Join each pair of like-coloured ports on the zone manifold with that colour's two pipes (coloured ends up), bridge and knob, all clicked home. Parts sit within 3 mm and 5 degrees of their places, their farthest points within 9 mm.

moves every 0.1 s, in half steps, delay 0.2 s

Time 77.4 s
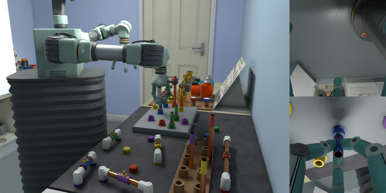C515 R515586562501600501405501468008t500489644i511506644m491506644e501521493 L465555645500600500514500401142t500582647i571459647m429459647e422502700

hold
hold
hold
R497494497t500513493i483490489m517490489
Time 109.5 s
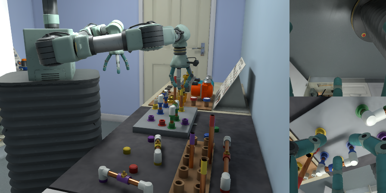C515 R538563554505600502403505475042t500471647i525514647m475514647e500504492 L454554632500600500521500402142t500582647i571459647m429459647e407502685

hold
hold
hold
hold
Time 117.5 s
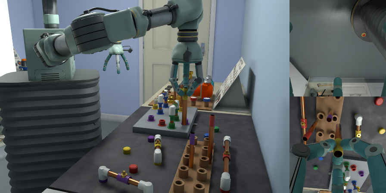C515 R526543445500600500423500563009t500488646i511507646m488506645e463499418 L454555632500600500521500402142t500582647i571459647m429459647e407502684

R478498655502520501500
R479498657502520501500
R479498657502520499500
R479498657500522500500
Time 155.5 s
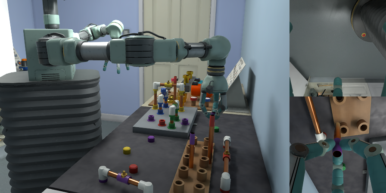C515 R558572475500600500444500583010t500487645i510506645m489506645e491512450 L454555632500600500521500402142t500582647i571459647m429459647e407502684

R455466627500456500500
R452480632500454500500
R451490634501452502500
R450500632501452502500
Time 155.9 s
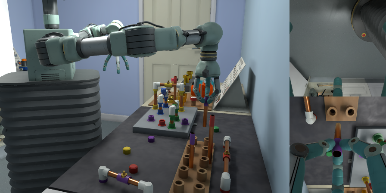C515 R553562489500600500431500572009t500487645i510506645m489506645e492506453 L454555632500600500521500402142t500582647i571459647m429459647e407502684

R452506630501454502500
R456512618500460500500
R464516601500466500500
R472518573502474499500
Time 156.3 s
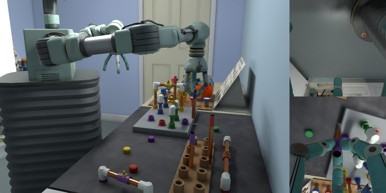C515 R546561510500600500415500553009t500487645i510506645m489506645e495505461 L454555632500600500521500402142t500582647i571459647m429459647e407502684

R480516546502482499500
R488512522
R494506508
hold
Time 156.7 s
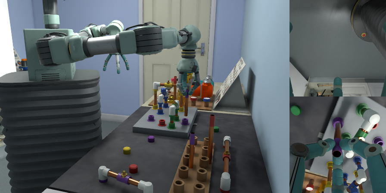C515 R541564524500600500407500538009t500487645i510506645m489506645e497506469 L454555633500600500521500402142t500582647i571459647m429459647e407502684

hold
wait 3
R499498496i490494495m511493494
hold
R499498496
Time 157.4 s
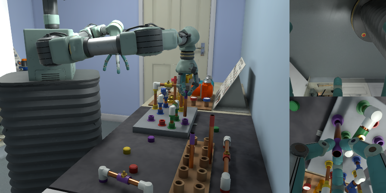C515 R541565526500600500407500536009t500487645i510506645m489506645e498507469 L454555633500600500521500402142t500582647i571459647m429459647e407502684

R499498496
hold
hold
R498506499498500501500
R498514499496500501500
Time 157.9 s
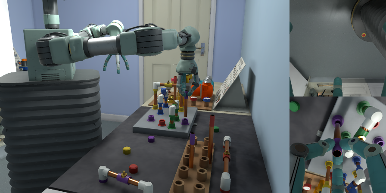C515 R541565525500600500407500536010t500487646i511506646m489506645e498507469 L454555633500600500521500402142t500582647i571459647m429459647e407502684

R498518499
R498518499
R499516498
R498518499
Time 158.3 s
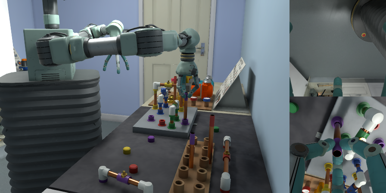C515 R541568525499600498407500536010t500487646i511506646m489506645e498508470 L454555633500600500521500402142t500582647i571459647m429459647e407502684

hold
hold
hold
hold
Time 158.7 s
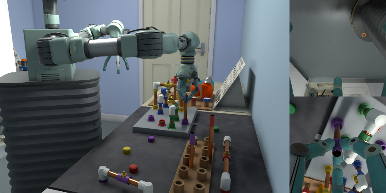C515 R541570525499600498407500536010t500487646i511506646m489506645e498509470 L454555633500600500521500402142t500582647i571459647m429459647e407502684

R498510499t500511494i486492491m514492491
R498522499t500519489i477487483m523486483
R499532498t500523485i472484477m527484477
R499534498t500524485i471484476m528483477
R498532499t500524485i471483476m528483476
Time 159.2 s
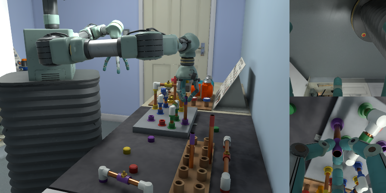C515 R541573525499600498407500536008t500487645i510505645m489506645e498510470 L454555633500600500521500402142t500582647i571459647m429459647e407502684

R497538497t500524484i470483475m529483475
R497540497i470483474m530483475
Rm529483476
R499526498
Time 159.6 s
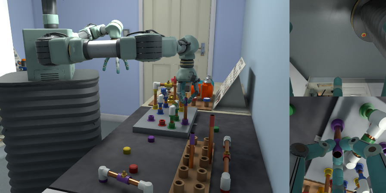C515 R541574525501600499407501537007t500488644i510505644m490506644e498512470 L453554633500600500521500402142t500582647i571459647m429459647e407502684

R499514498
R498502499
R498492499
R498490499
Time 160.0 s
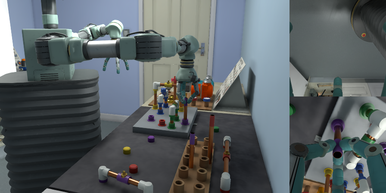C515 R541574525500600499407501537007t500488644i510506644m490506644e498512470 L454555633500600500521500402142t500582647i571459647m429459647e408502684

hold
hold
hold
R498494501t500513493i483490489m516490489e502508506
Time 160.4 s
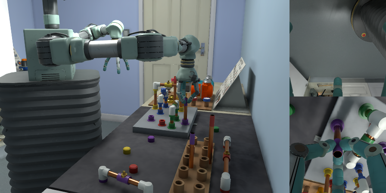C515 R541574525499600498407500537008t500488644i510506645m490506644e498511470 L454555633500600500521500402142t500582647i571459647m429459647e407502684

Rt500501500i499500500m501500500
R498496499t500499500i501501500m499501500
R498494499t500498500i502501500m498501500
R498482499t500498499i502501499m498501499
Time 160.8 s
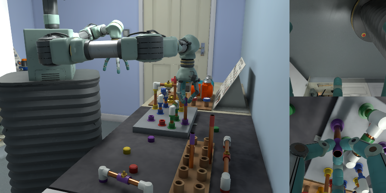C515 R541573525499600498407500537010t500487645i511506646m489507645e498512470 L454555632500600500521500402142t500582647i571459647m429459647e407502684

R499464496t500501499i498499499m501499499
R496438480t500498499i501501499m498501500
R493420458500502500500t500498500
R491422421t500498500
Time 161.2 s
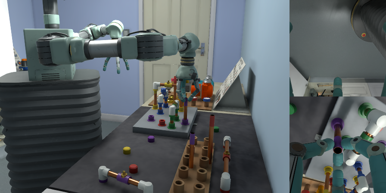C515 R541571525500600498407500536014t500485644i513507645m488508644e498511470 L454555633500600500521500402142t500582647i571459647m429459647e407502684

R486440393500504500500t500498501i504502501m497502501
R486464371t500497502i504502502m496502502
R485482360502504501500t500496502i504502502
R483492357i503502501m497501501
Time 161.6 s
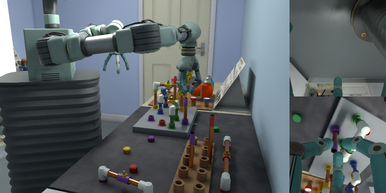C515 R540560514500600498407501538019t500483645i515509645m485509645e495504462 L454555633500600500521500402142t500582647i571459647m429459647e407502684

R483496357500504500500t500498501
R483498357500504500500
R483498357t500499500
R483498357500504500500
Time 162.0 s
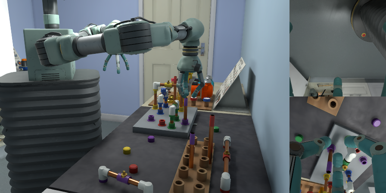C515 R538559492500600499408500539026t500479646i518511646m482511646e488503446 L454555632500600500521500402142t500582647i571459647m429459647e407502684

R483500357500504500500
R484502359500506500500
R485508360
R485520362500504500500
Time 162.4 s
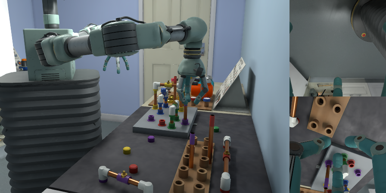C515 R536559470500600500409500541027t500478646i519511646m481511646e478504432 L454555632500600500521500402142t500582647i571459647m429459647e407502684

R486536371500504500500
R487550389
R488558414
R492552446499502498500
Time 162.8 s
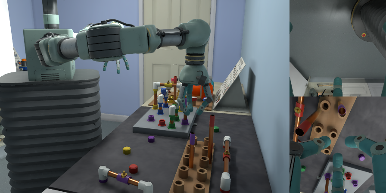C515 R534562449500600500410500543027t500478646i519511646m481511646e470506422 L454555632500600500521500402142t500582647i571459647m429459647e407502684

R494542473
R497524489
hold
hold
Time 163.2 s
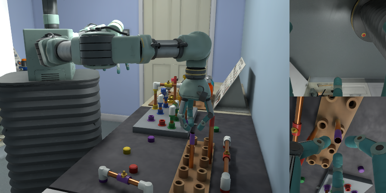C515 R533570440500600500410500544027t500478646i519511646m481511646e465510418 L454555632500600500521500402142t500582647i571459647m429459647e407502684

hold
hold
hold
R497496503
R497496505
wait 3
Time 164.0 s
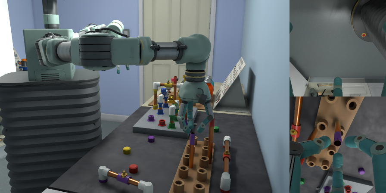C515 R533572439500600500410500545027t500478646i519511646m481511646e465511418 L454555632500600500521500402142t500582647i571459647m429459647e407502684

hold
R498510501
R498524501
R498536501
R498538501t500504500i497498500m503498500
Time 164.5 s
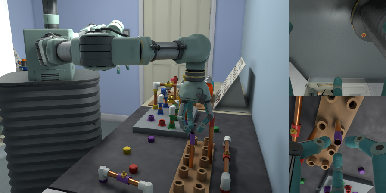C515 R533572440500600500410500545027t500478646i519511646m481511646e465511418 L454555632500600500521500402142t500582647i571459647m429459647e407502684

R498530501t500510500i492495500m504498500
R498520501t500504500i494497500m504498500
Rt500505500i496498500m504498500
Rt500503500i497498500m504498500
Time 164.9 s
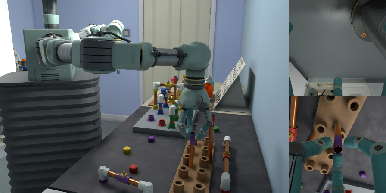C515 R533578440500600500410500545021t500482646i516510646m483510646e465513418 L454555632500600500521500402142t500582647i571459647m429459647e407502684

Rm504498500
Rt500503499i495497498m504497498
Rt500506496i490494494m509495494
Rt500510494i486492491m513493492
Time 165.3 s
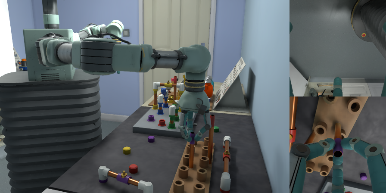C515 R533579440500600500410500545012t500487647i512507647m487508647e465514418 L454555632500600500521500402142t500582647i571459647m429459647e407502684

Ri487493492m512493493
hold
R496488501
R496474501
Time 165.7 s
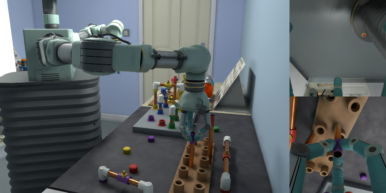C515 R533579440500600500410500545009t500488646i511506646m488507645e465514418 L454555632500600500521500402142t500582647i571459647m429459647e407502684

R495448504
R495418510
R488406535
R477416574500502500500
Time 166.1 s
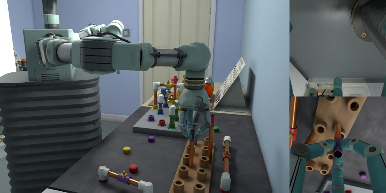C515 R533577440500600500410500545009t500488646i511506646m488507646e465513418 L454555632500600500521500402142t500582647i571459647m429459647e407502684

R466440609
R458460630
R454474637501504502500
R453482640
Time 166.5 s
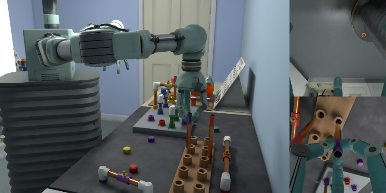C515 R530564448501600500411501545009t500488646i511506646m488507646e466508419 L454554632500600500521500402142t500582647i571459647m429459647e407502684

R453488640501504502500
R455492639500504500500
R455496639500504500500e555494556
R455498641
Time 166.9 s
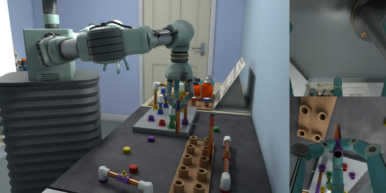C515 R524561470500600500412500547009t500488646i511506646m488507646e471507423 L454555632500600500521500402142t500582647i571459647m429459647e407502684

R453500642502504499500
R453500642
R455502639502504499500
R455504639
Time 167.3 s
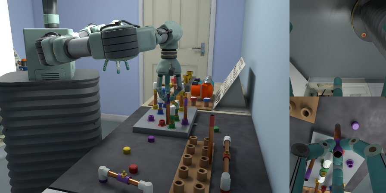C515 R517561492500600499412501548009t500488646i511506646m488507646e479506432 L454555632500600500521500402142t500582647i571459647m429459647e407501684

R455506639501504502500
R454508637500504500500
R458508630500504500500
R462510616
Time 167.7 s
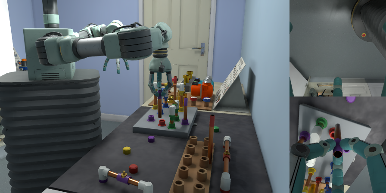C515 R510562513500600500413501550009t500488646i511506646m488507646e489507447 L454555632500600500521500402142t500582647i571459647m429459647e407501684

R470512593
R477512563502502499500
R486510538
Ri488493493m510493494
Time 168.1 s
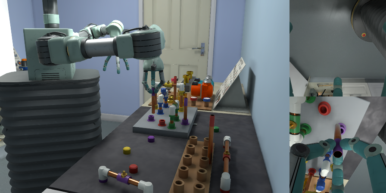C515 R504563533500600499414501551009t500488646i511506646m488507646e496509463 L454555633500600500521500402142t500582647i571459647m429459647e407501684

R495502504
hold
hold
hold
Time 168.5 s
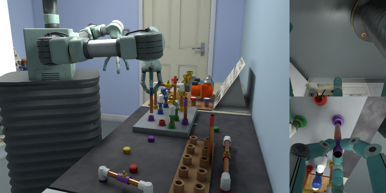C515 R503565538501600500415501552009t500488646i511506646m488507646e498510468 L454555633500600500521500402142t500582647i571459647m429459647e407501684

hold
hold
R499498496
R498498494
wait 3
R499498498
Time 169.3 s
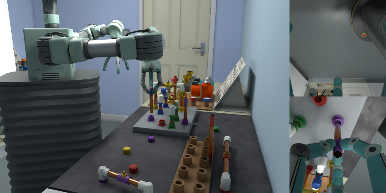C515 R503565537501600500415501552009t500488646i511506646m488507646e498511468 L454555633500600500521500402142t500582647i571459647m429459647e407501684

hold
R499500498
R499506498499500502500
R497514497
R497518497
R497518497
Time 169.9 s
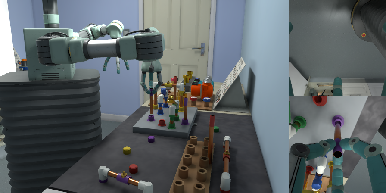C515 R503566537500600499415500552009t500488646i511506646m488507646e498511468 L454555633500600500521500402142t500582647i571459647m429459647e407501684

R499518498
R499518498
hold
hold
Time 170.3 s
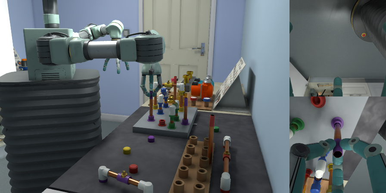C515 R503569537499600499415500552009t500488646i511506646m488507646e498513468 L454555633500600500521500402142t500582647i571459647m429459647e407501684

R498500499
hold
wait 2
R499510498t500514492i481489487m517489489
R499522498t500520488i475485480m524486483
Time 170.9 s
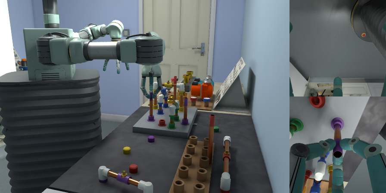C515 R503571537499600499415500552009t500488646i511506646m488507646e498514468 L454555633500600500521500402142t500582647i571459647m429459647e407501684

R499532498i474485480m524485482
R497534497
R497534497t500520488i474485480m524485482
R497538497498500501500t500521487i473484479m525485481
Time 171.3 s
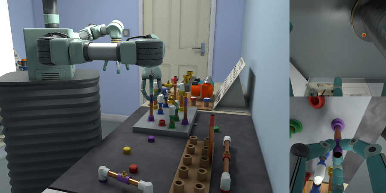C515 R503574537500600499415500552008t500488645i510506645m489506645e498516468 L454555633500600500521500402142t500582647i571459647m429459647e407501684

R498540494t500522486i472484478m528484478
R499536496t500524485i471483476m529484477
R498526494t500524484i470483474m530483475
R498512494
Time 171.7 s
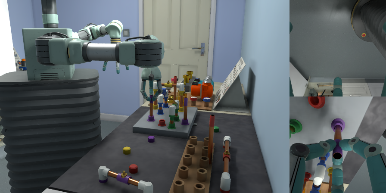C515 R503574538501600499415501552007t500489644i510505644m489506644e498517468 L453554632500600500521500402142t500582647i571459647m429459647e407501684

R496500495t500524484
R496492495
R497490497
hold
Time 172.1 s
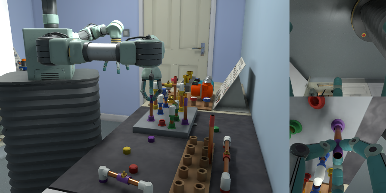C515 R503574537500600499415501552007t500489644i510506644m489506644e498516468 L454555633500600500521500402142t500582647i571459647m429459647e408502684

hold
hold
hold
Rt500519489i475486482m524486482
R498494499t500507497i491495495m509495495
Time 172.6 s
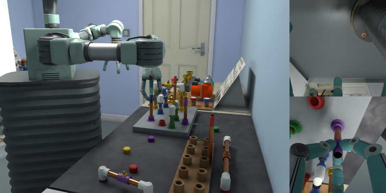C515 R503574537499600498415500552008t500489644i510506645m489506644e498516468 L454555633500600500521500402142t500582647i571459647m429459647e407501684

Rt500499500i501500500m499500500
R498494499t500498500i501501500m498501500
R499482498t500497499i502501499m498501499
R499464496t500502499i499499499m501499499
R493438485t500497500i503502500m497502500
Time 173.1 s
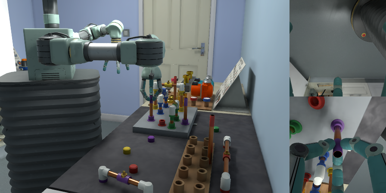C515 R503573537499600498415500552012t500486645i512507646m487507645e498516468 L454555633500600500521500402142t500582647i571459647m429459647e407501684

R486420467500502500500t500487501i513508500m489507501
R475428432t500485501i514508501m487508501
R463452400500504500500i511506501m490506501
R454480376502504499500t500495501i505503501m495503501
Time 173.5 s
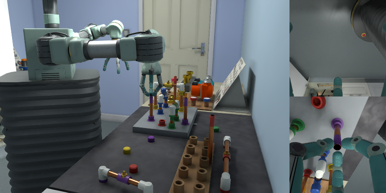C515 R502566536500600498415500552020t500482645i515509645m484509645e497511467 L454555633500600500521500402142t500582647i571459647m429459647e407501684

R451494366502506499500
R450504365
R451512366500506500500
R450524369
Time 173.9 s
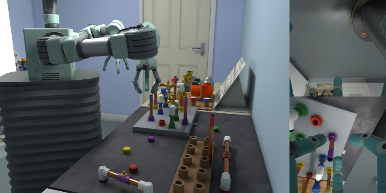C515 R497561520500600499416500554043t500470646i526515646m474515646e491508450 L454555633500600500521500402142t500582647i571459647m429459647e407501684

R450534371501504502500
R451546375501504502500
R455556380500504500500
R457570388500504500500
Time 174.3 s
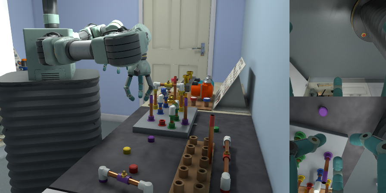C515 R489564499500600500417500556044t500470647i526515646m474515646e478511430 L454555632500600500521500402142t500582647i571459647m429459647e407501684

R460582397500504500500
R464598411500504500500
R470606423
R476606442
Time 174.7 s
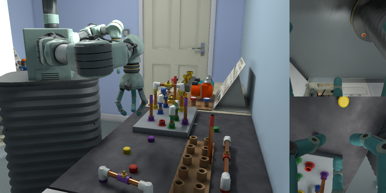C515 R483574481500600500418500558044t500470647i526515646m474515646e460516414 L454555632500600500521500402142t500582647i571459647m429459647e407501684

R484596461
R489574478
R495552491
R497528497
